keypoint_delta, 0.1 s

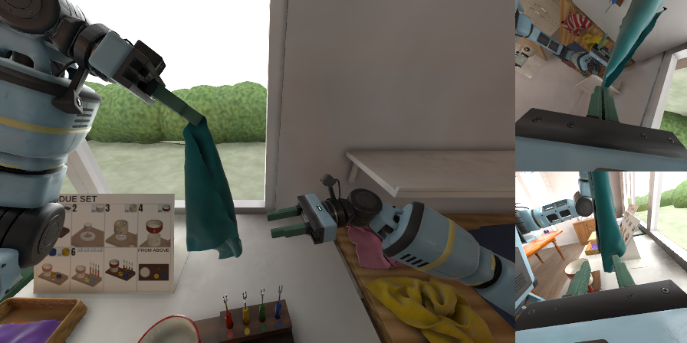R 38 296 290, -98 13 -13, -13 0 99, 40. L -109 59 301, 78 63 5, -31 31 90, 2. Base. Head 0 29. Camera 576, 0 48 88, 100 0 0

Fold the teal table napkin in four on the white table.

L500500500501499496498501504 B500500500 E501500
